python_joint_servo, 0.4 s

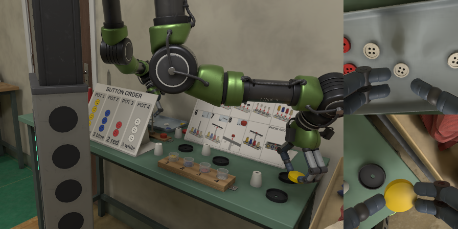R joints 33 -1 91 35 -103 70, 402 -364 93, 0 -4 -100, -17 -98 4, 33, tips 0 -26 129, 12 24 131, -12 24 130. L joints 49 5 73 31 -100 56, 363 462 36, -1 4 -100, 26 -96 -4, 23, tips 0 21 130, 12 -20 131, -12 -20 131. Torso joints 845. Base. Camera -186 -779 429, 45 85 -27, 89 -46 3
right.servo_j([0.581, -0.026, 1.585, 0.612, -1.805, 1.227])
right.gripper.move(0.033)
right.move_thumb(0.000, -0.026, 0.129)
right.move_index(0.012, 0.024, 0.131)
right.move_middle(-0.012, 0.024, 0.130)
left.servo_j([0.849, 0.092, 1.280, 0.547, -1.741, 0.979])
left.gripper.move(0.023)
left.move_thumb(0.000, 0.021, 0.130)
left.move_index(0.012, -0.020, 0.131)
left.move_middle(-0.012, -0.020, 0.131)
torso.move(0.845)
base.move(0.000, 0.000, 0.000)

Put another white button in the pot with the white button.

right.gripper.move(0.018)
right.move_thumb(0.000, -0.022, 0.127)
right.move_index(0.012, 0.020, 0.129)
right.move_middle(-0.012, 0.019, 0.128)
left.servo_j([0.844, 0.102, 1.233, 0.544, -1.707, 0.964])
left.gripper.move(0.024)
